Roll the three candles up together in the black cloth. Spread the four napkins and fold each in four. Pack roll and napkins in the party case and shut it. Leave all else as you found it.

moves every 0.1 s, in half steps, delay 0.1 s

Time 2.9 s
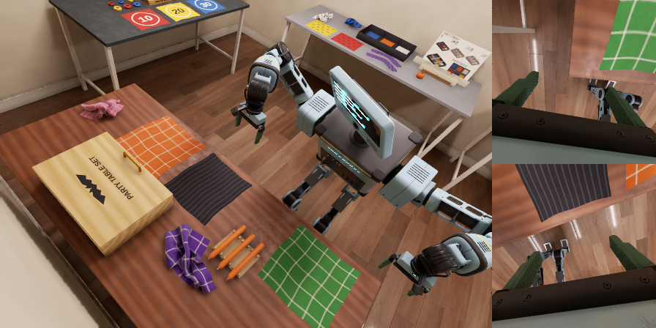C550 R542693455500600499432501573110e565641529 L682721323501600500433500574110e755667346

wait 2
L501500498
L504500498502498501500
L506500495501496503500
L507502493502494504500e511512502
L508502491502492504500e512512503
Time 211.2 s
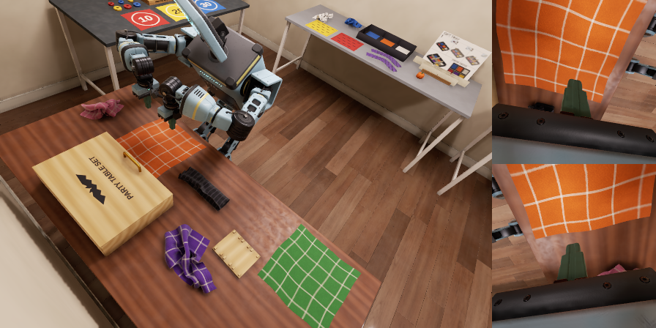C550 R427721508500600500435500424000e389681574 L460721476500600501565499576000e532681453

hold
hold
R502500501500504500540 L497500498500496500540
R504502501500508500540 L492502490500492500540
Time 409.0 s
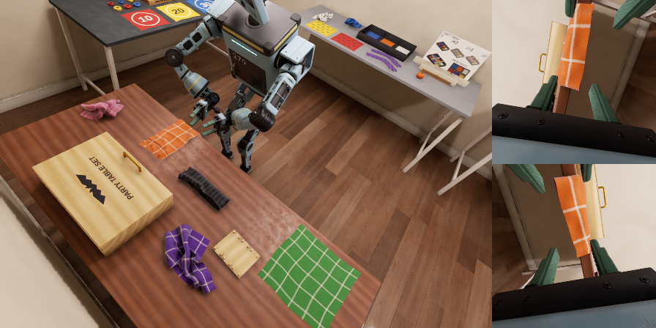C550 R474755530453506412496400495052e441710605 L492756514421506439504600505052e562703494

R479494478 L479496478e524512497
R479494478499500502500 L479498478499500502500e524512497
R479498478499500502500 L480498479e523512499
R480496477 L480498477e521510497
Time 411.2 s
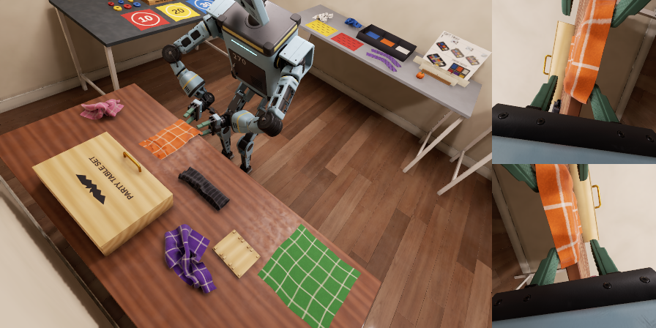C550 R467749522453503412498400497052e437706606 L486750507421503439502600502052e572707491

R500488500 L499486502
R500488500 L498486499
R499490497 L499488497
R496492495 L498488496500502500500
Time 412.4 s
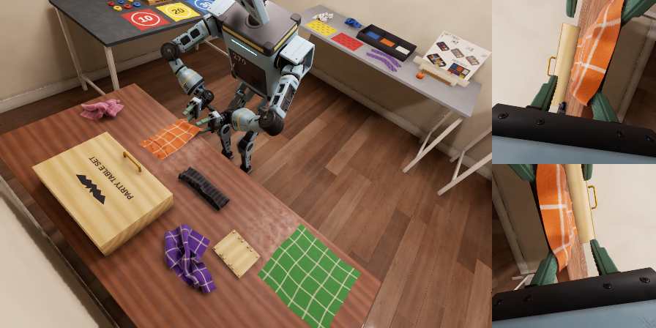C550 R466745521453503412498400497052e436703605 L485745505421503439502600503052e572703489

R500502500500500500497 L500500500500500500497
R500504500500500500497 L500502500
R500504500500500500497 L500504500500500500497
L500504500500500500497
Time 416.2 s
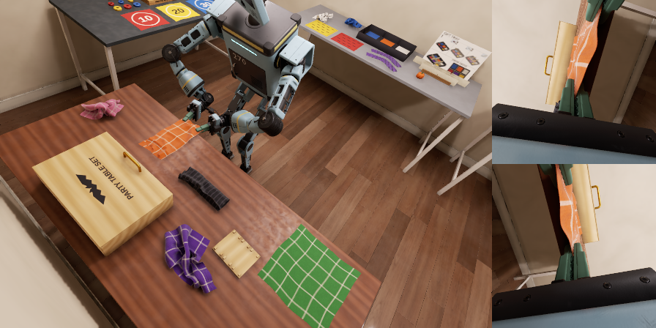C550 R466749521453503412498400498002e437706606 L485749505421503439502600502002e572706491

R493486496506500495500 L495484494506500495500
R493480493508500491500 L491478489508500491500e500472483
R491474489512502489500e481468497 L488470485511500491500e500464478
R489472488515502488500e481462497 L485466483514500490500e503462478
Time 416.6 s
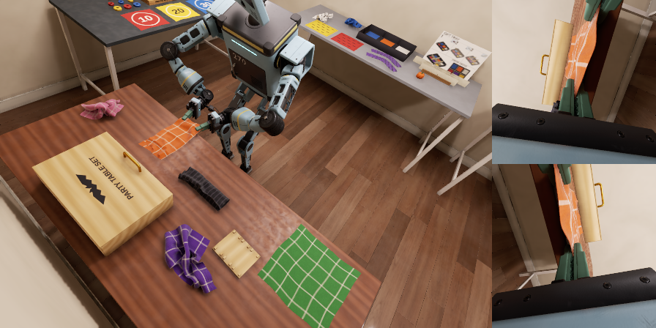C550 R465745520453512413492401490002e434701606 L483745504421512439508599509002e573701488

R487472487517500485500 L489474488517500485500e506462480
R489474488518500484500 L489474488518500484500e506460480
R487474487518502484500 L489474488518500484500e505460479
R487476487520500485500 L487474487520500485500e503460481
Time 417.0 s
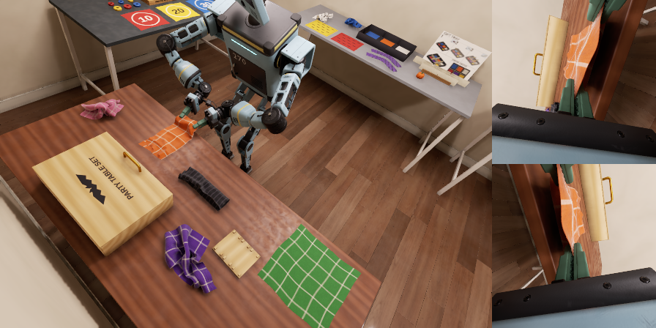C550 R463740517455527415482404479002e431695606 L481740501423527442518596521002e574695484

R487476484520500485500 L487476484520500485500
R485476483518500484500 L485476483518502484500
R485480483518500484500 L485480483518502484500
R484480482518500484500 L485480483520500482500
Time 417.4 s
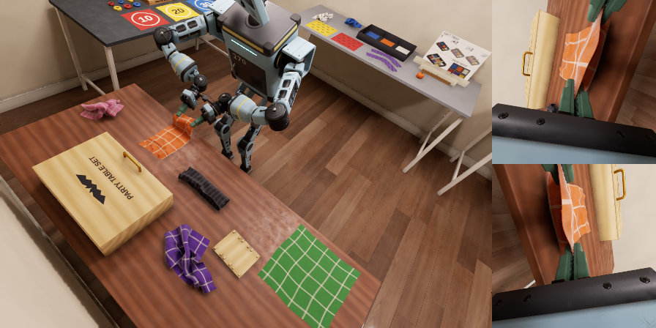C550 R460735514459544420471411466002e427686606 L478735498427544447529589534002e574686481

R482482480518502484500 L484480482520500482500
R482482480520502485500 L484482482520500485500
R484482482521500483500 L485482483520500485500
R484482482520500482500 L485482483518500484500
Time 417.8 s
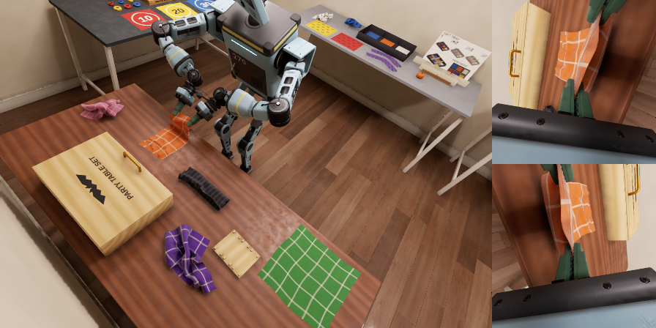C550 R456730509465560428461421453002e425678605 L475731494434560455540579547002e574678479

R481484482518500484500e500460490 L484484482518500484500e487458498
R482488480518502484500e502462487 L482486480520500485500
R482490480518502484500 L483490479520500485500
R482492480520500485500 L485492480518500484500
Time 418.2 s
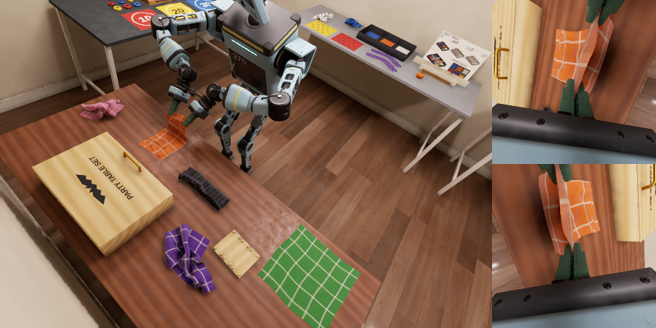C550 R452727505475575439450435442002e425669602 L470727489443574466549565558002e571668478

R480492479520500485500 L483492479520500482500
R482492480518500484500 L482492480518500484500
R484492482516500484500 L485492483517500485500
R486494485513502487500 L488494485515500488500
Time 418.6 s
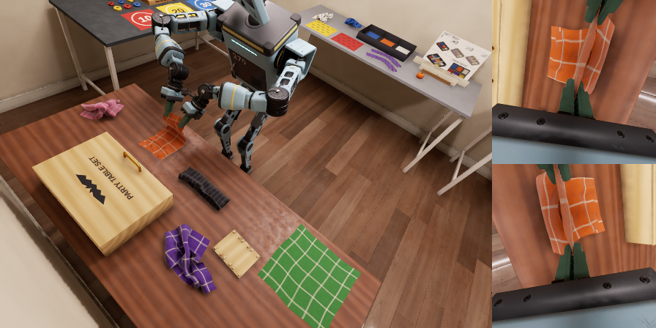C550 R448726500485585450444450434002e427665598 L467726485453585477556550566002e567664480

R490496490510502492500 L491494489510500492500
R495496494506500495500 L495496494506500495500
hold
hold
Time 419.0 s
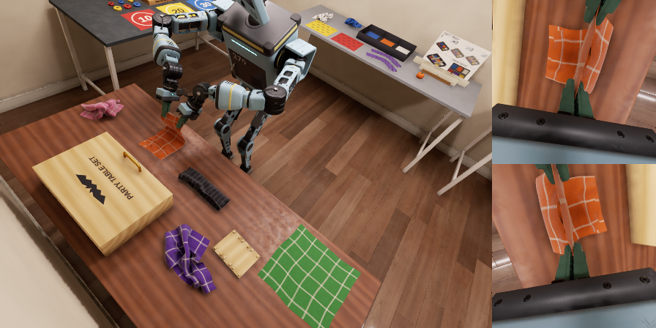C550 R447725499489588454441457432002e428664597 L465725483457588482559543569002e565664481

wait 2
R500502500502500501500
R502502501 B501500500
R502500504 L503500502 B502500500
R504500505 L505500506 B504500500
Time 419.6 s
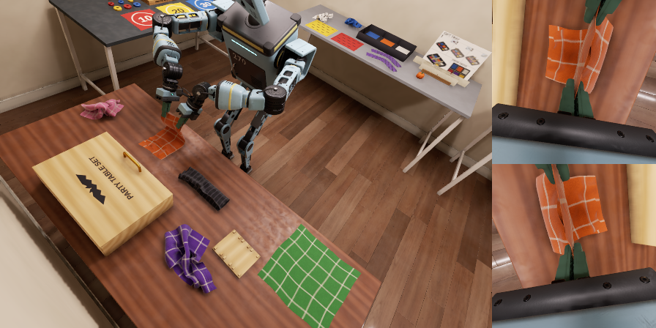C550 R447725499488588455442457431002e428664596 L465725483457588481559543569002e564664480

R506500509 L507500507 B505500500
R508500510 L509500508 B506500500
R511500512 L511502512 B508500500
R513502513 L512500515 B509500500
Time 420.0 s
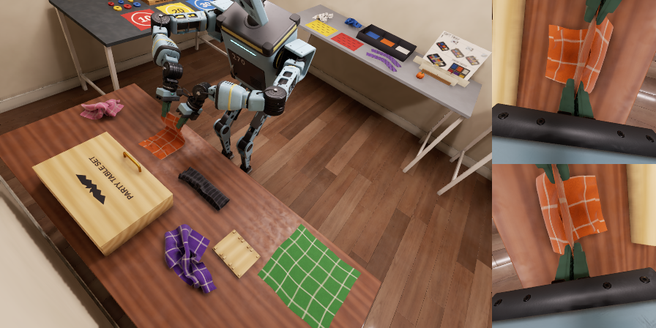C550 R447725499488588454442457431002e426664595 L466725483456588481558543569002e564663478

R513502516 L513502516e507492497 B511500500
R515502517 L515500517 B512500500
R516500518e496492507 L516500518 B513500500
R517500521e496492507 L518500520 B513500500
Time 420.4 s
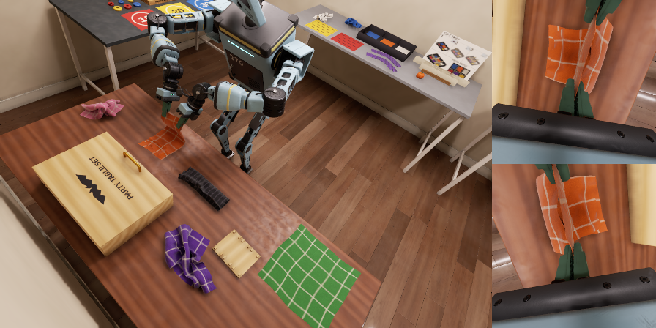C550 R447725499488588454442457431002e421664593 L465725483456588481558544568002e563662473

R519498522e494496513 L519500522 B514500500
R520500523e495498511 L520500523 B515500500
R520502523e495498511 L520502523 B516500500
R520504523e495500511 L522502525 B516500500
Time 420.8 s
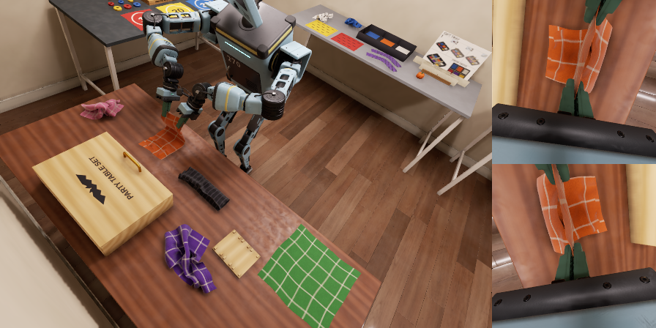C550 R447725499488588454442456431002e416663591 L466725483456588481558544569002e561662467

R522500525e495498511 L522500525 B517500500
R524502526e496498507 L522502525 B517500500
R521502526 L522502525 B516500499
R521500526 L521498526 B516500499
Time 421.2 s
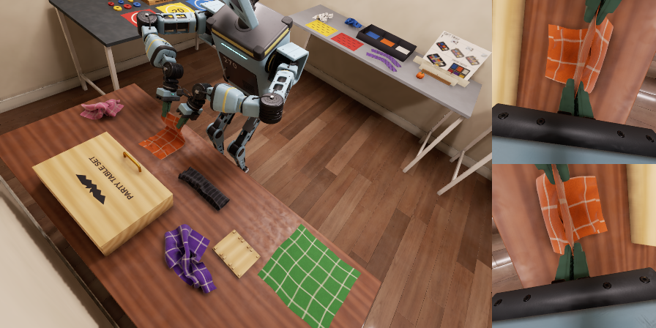C550 R447725499488588454442456432002e412663588 L466725483456588481558544568002e559662463

R522496525 L521496526 B516500500
R520500523 L522500525 B516500500
R519502522501500498500 L521502522501500498500 B516500500
R520500521 L519500522 B515500500
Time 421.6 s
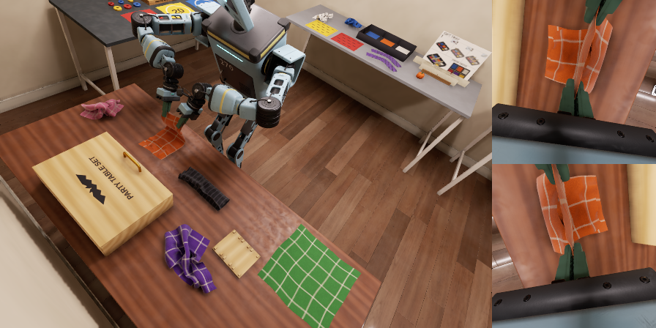C550 R447725499488588454442456432002e406663584 L466725483456588481558544568002e556662457

R520500521 L517500521 B514500500
R517500521 L518500520 B512500500
R516500518 L515500517e503496499 B511500500
R513500516 L513500516e499496502 B511500500
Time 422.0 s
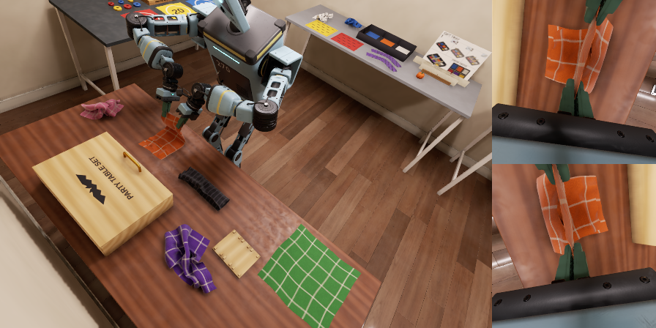C550 R447725499488588454441457431002e401663580 L466725483457588482559543569002e553662451

R512500515 L512500515e500496500 B510500500
R511502512 L511502512 B508500500
R508500510 L509500511 B506500500
R507498507 L506498509 B505500500
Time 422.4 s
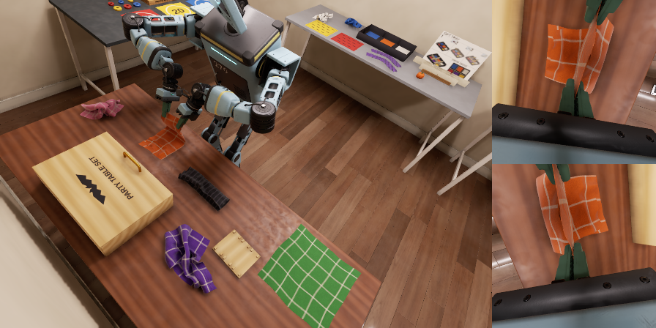C550 R447725499488588455441457431002e399664578 L465725483457588482559543569002e551662448

R505500506 L504500505 B504500500
L503500502
hold
hold
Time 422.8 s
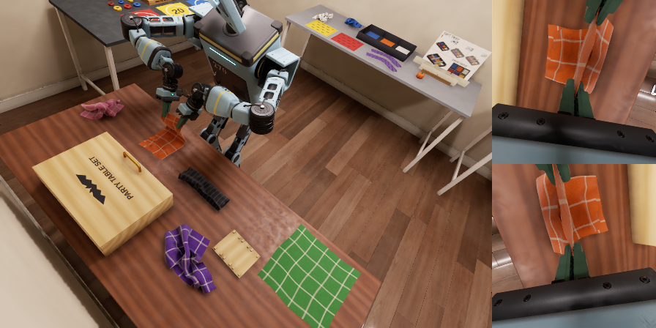C550 R447725499488588455441457431002e398664577 L465725483457588482559543569002e550662447

hold
R500500500
hold
hold
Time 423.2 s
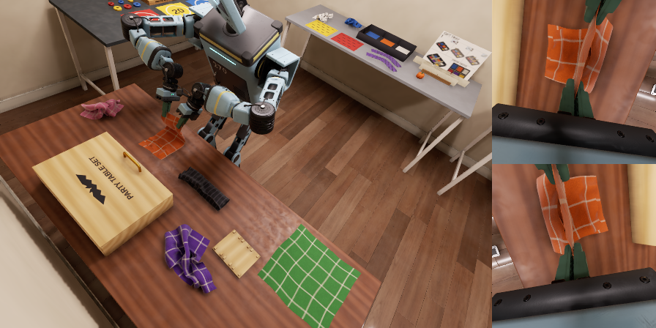C550 R447725499488588455441457431002e398664577 L465725483457588481559543569002e550662447

R498502499501500498500 L498500499501500498500
R496504495505500496500 L496502495505500496500
R492506490509500494500 L494506491509500494500
R490506486511500491500 L490508486511500491500
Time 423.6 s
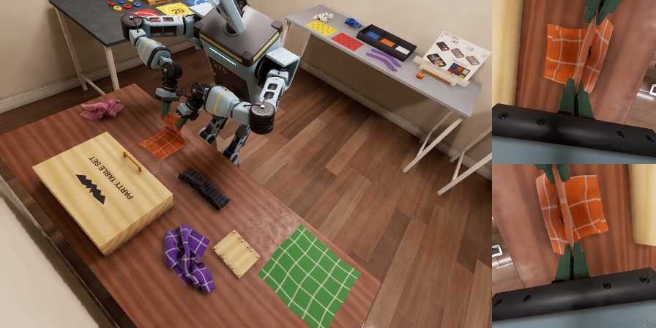C550 R447725498490590457441460430002e398664576 L465725482458589484559540570002e550662447

R485508483513500487500 L486508485513500487500
R482510480515500486500 L484510484516500487500
R482512480515500486500 L485510483516500487500
R483512479517500485500 L486510481517500485500
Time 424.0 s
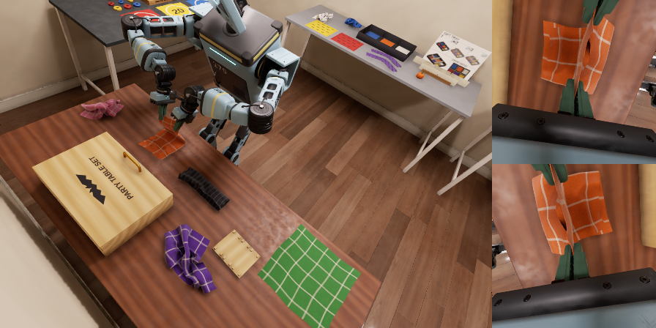C550 R443727494499594466437473427002e399664575 L462728479467594493562527573002e548663448

R483512479517500485500 L485510483517500485500
R482512480516500487500 L485512483517500485500
R484514482515500488500 L485514483516500487500
R484516482515500488500 L485516483515500488500
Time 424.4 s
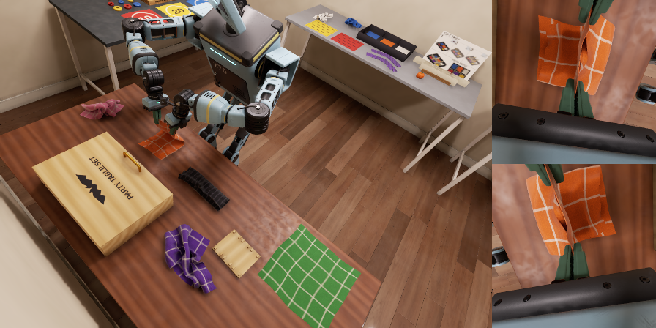C550 R440730491508597477436487424002e400666572 L459730476476597505564512575002e545664449

R484518482513500487500 L487518484513498487500
R484518482512500489500 L487520484512500489500
R485520483514500490500 L487520484512500489500
R485520483514500490500 L488520485512500489500
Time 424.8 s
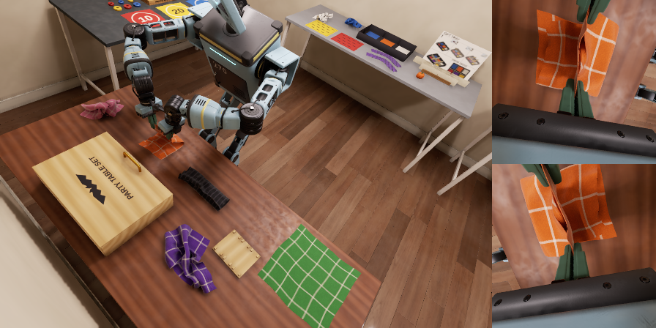C550 R437733487517598487435502424002e403669567 L456733472485598515565498576002e540668451

R484522484512500489500 L487520484511500491500
R484522484511500491500 L487522484512500489500
R485520483511502491500 L488522485512500489500
R485522483513502492500 L488520485511500491500
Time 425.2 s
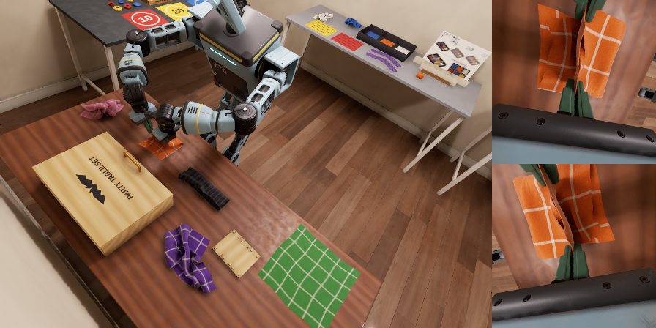C550 R433739482526597498436516424002e410674559 L453739468494596526564484575002e532673455

R485522483510500492500 L490522486510500492500
R488522482510500492500 L491522484508500491500
R488520485509500494500 L495522487508500491500
R492516487508500496500 L495516489507500493500
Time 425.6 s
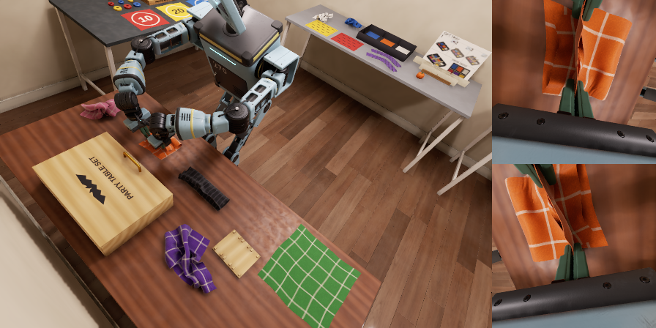C550 R431743479532595505437525426002e416677553 L451743466500595532563475574002e527676459

R494512491505500496500 L496512492
R496508495 L498508496502500497500
hold
hold
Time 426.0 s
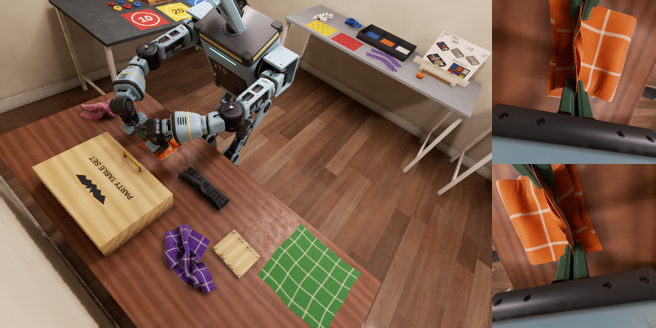C550 R430746477535593509438530427002e422680547 L451746464504593537561469572002e522679462

hold
hold
L501500498
R502498501 L503500499
R504498501501500498500 L506500502
